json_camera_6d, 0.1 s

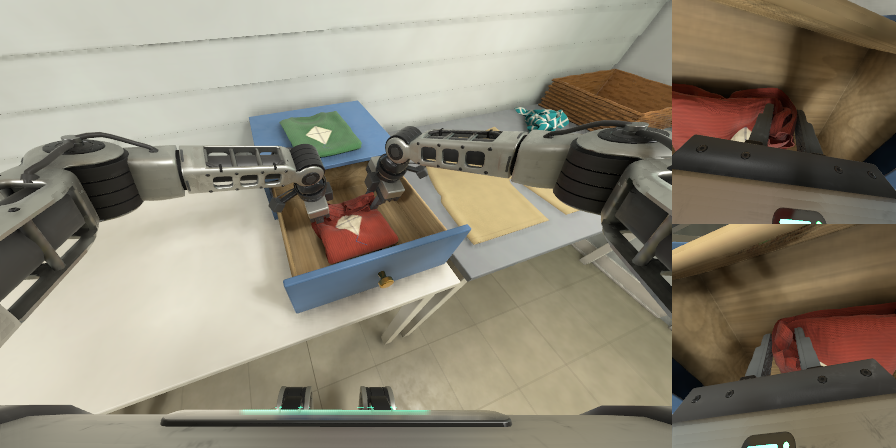R 103 -69 645, -18 45 88, 31 87 -38, 30. L -51 -29 613, 3 39 92, -31 -87 38, 30. Base. Head 0 52. Camera 1309, 0 -62 -78
{"right": {"position": [0.103, -0.069, 0.645], "rotation": [0.933, -0.201, 0.299, 0.310, 0.871, -0.380], "gripper": 0.030}, "left": {"position": [-0.051, -0.029, 0.613], "rotation": [-0.952, 0.293, -0.091, -0.306, -0.873, 0.380], "gripper": 0.030}, "base": [0.000, 0.000, 0.000], "head": [0.001, 0.900]}

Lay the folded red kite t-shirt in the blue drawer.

{"right": {"position": [0.101, -0.076, 0.642], "rotation": [0.936, -0.205, 0.287, 0.302, 0.886, -0.351], "gripper": 0.030}, "left": {"position": [-0.051, -0.036, 0.612], "rotation": [-0.954, 0.280, -0.103, -0.299, -0.888, 0.350], "gripper": 0.030}, "base": [0.000, 0.000, 0.000], "head": [0.001, 0.900]}
